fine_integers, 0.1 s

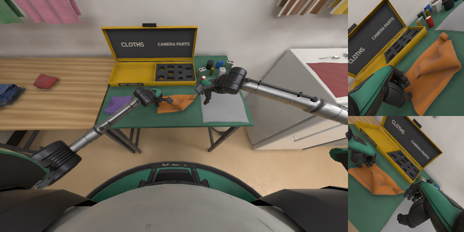R 455 -144 116, -1 0 -100, 97 24 -1, 47, tips 15 16 125, 21 78 125, 4 78 125, -12 79 121, -27 81 109. L 495 87 16, 5 0 -100, -98 17 -5, 14, tips 15 -31 124, 21 -62 125, 4 -59 126, -13 -59 122, -28 -61 109. Base. Head 0 57. Camera 90 0 566, 50 0 -87, 0 -100 0
45451,-14408,11646,-19270,-24705,123,4714,1492,1601,12482,2101,7792,12491,423,7838,12537,-1243,7904,12149,-2721,8076,10949,49494,8701,1637,-19941,23785,-484,1386,1472,-3148,12407,2086,-6216,12519,400,-5851,12559,-1253,-5890,12170,-2799,-6112,10921,0,0,0,-17,9983

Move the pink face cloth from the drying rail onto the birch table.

45466,-14392,11642,-19269,-24704,122,4734,1500,1571,12484,2097,7796,12488,471,7791,12593,-1240,7918,12150,-2714,8073,10951,49206,8798,1504,-19948,23788,-485,686,1464,-3388,12415,2086,-5816,12519,400,-5251,12459,-1253,-5390,12170,-2799,-5612,10921,-5,9,-1,13,9976
